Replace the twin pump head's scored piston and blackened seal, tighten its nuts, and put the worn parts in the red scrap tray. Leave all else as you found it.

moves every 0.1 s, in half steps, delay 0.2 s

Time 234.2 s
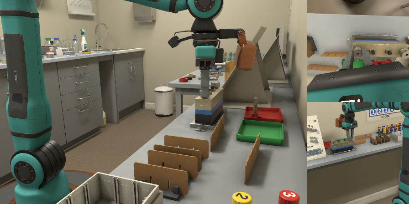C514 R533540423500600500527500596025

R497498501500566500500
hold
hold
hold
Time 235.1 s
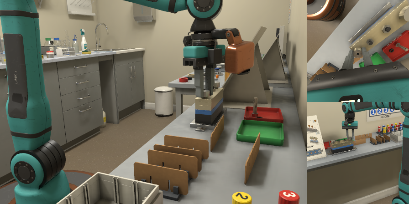C514 R533540424500600500581500559025

hold
hold
R497486501
R497466501
R497440501500500500524
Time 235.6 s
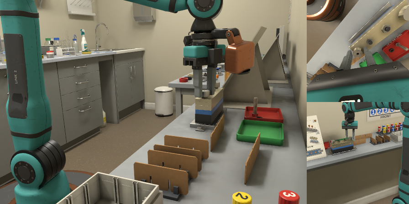C514 R533540423500600500581500559035

R496418499
R498410499
R498414499
R497432501
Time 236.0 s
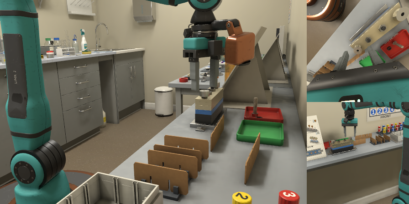C514 R533534424500600500581500559059

R496458501
hold
hold
hold
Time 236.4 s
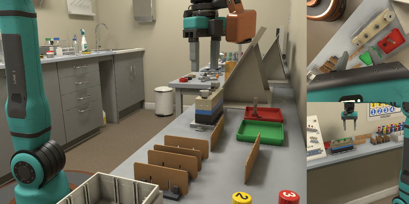C514 R533522424500600500581500559059

hold
hold
hold
hold
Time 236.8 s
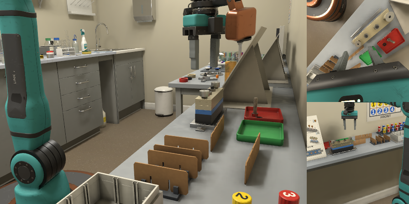C514 R533522423500600500581500559059

hold
hold
hold
hold
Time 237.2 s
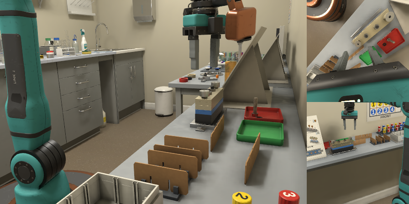C514 R533522423500600500581500559059

hold
hold
hold
hold
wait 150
done
